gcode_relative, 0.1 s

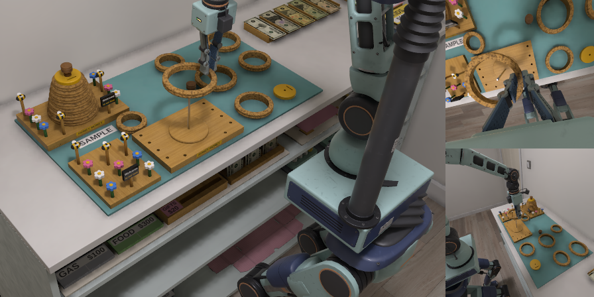R 458 85 215, 8 0 -100, 0 -100 0, 14. Base. Camera -430 916 1021, 52 -53 -67, -68 -73 5

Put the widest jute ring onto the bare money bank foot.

G91 G1 X-0.4 Y0.0 Z-1.6 A0.0 B0.0 C0.0 S0.0
